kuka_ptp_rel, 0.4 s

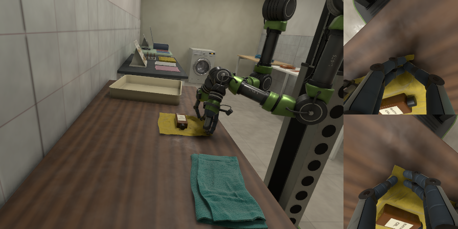R joints -31 -5 108 -37 -96 -103, 413 -89 838, -3 4 -100, -61 79 5, 11, tips 0 -15 145, 12 13 147, -12 12 147. L joints -30 -5 109 -34 -98 -103, 407 85 844, -6 -10 -99, 58 80 -12, 0, tips 0 15 143, 12 3 145, -12 3 144. Torso joints 661. Base. Camera 658 933 1249, -8 -92 -37, -99 4 10

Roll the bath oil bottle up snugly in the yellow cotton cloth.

R: PTP_REL {A1 -0.21, A2 0.56, A3 -0.43, A4 -0.04, A5 -0.23, A6 0.09}
R: GRIP(0.0)
R: SET_thumb({thumb_x 0.0, thumb_y 5.8, thumb_z -0.9})
R: SET_index({index_x 0.0, index_y -6.3, index_z -0.9})
R: SET_middle({middle_x 0.0, middle_y -6.6, middle_z -0.8})
